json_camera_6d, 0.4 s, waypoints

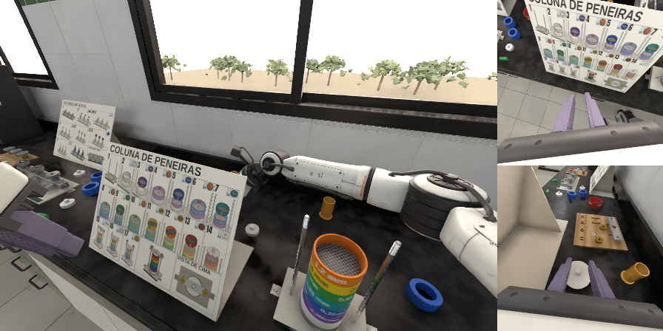R -109 103 639, -68 43 59, 40 -45 79, 41. L -276 118 285, 0 63 78, 100 1 -1, 25. Base. Head -9 30. Camera 1373, 0 -87 -50
{"right": {"position": [-0.109, 0.103, 0.639], "rotation": [-0.610, -0.781, -0.136, 0.405, -0.454, 0.794], "gripper": 0.041}, "left": {"position": [-0.276, 0.118, 0.285], "rotation": [0.013, -0.775, 0.632, 1.000, 0.007, -0.011], "gripper": 0.025}, "base": [0.000, 0.000, 0.000], "head": [-0.151, 0.520]}

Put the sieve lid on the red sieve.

{"right": {"position": [-0.109, 0.120, 0.648], "rotation": [-0.610, -0.781, -0.137, 0.404, -0.455, 0.794], "gripper": 0.035}, "left": {"position": [-0.276, 0.118, 0.285], "rotation": [0.013, -0.775, 0.632, 1.000, 0.007, -0.011], "gripper": 0.025}, "base": [0.000, 0.000, 0.000], "head": [-0.152, 0.522]}
